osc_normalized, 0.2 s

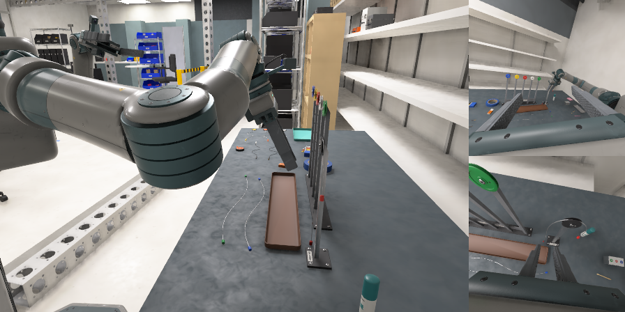R 495 -562 230, 29 -33 -90, -75 -66 0, 33. L 417 99 488, 23 -97 -7, -90 -24 36, 128. Camera -19 -960 469, 62 71 -33, 75 -66 -1

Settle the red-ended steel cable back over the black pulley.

[0.055, -0.018, -0.151, -0.001, 0.000, -0.007, 0.48, 0.001, 0.002, -0.001, 0.000, 0.000, 0.000, -1.00]
